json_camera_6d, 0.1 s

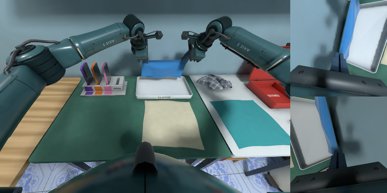R 209 -201 575, -24 20 95, 0 -98 20, 3. L 8 -200 572, 23 21 95, 1 98 -22, 2. Base. Head 0 45. Camera 442, 0 -71 -71
{"right": {"position": [0.209, -0.201, 0.575], "rotation": [-0.970, -0.054, -0.237, 0.004, -0.979, 0.204], "gripper": 0.003}, "left": {"position": [0.008, -0.200, 0.572], "rotation": [0.973, -0.056, -0.226, 0.005, 0.976, -0.218], "gripper": 0.002}, "base": [0.000, 0.000, 0.000], "head": [0.000, 0.784]}

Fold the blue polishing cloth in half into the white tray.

{"right": {"position": [0.210, -0.216, 0.592], "rotation": [-0.970, -0.043, -0.239, 0.004, -0.987, 0.161], "gripper": 0.006}, "left": {"position": [0.006, -0.214, 0.591], "rotation": [0.975, -0.044, -0.216, 0.008, 0.986, -0.167], "gripper": 0.005}, "base": [0.000, 0.000, 0.000], "head": [-0.001, 0.784]}
